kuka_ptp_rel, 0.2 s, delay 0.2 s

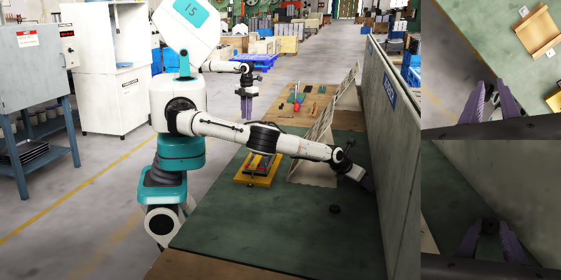R joints 89 44 -112 73 -94 20 14, 720 -255 23, 69 29 -67, 39 -92 0, 37. L joints 129 76 -123 116 -80 91 -107, 377 372 117, 0 0 -100, 58 -81 0, 26. Torso joints 344. Base. Camera 82 -1355 668, 5 93 -36, 100 -7 -3

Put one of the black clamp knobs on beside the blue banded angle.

R: PTP_REL {A1 0.51, A2 0.26, A3 0.15, A4 0.42, A5 0.08, A6 0.55, A7 0.00}
R: GRIP(26.4)
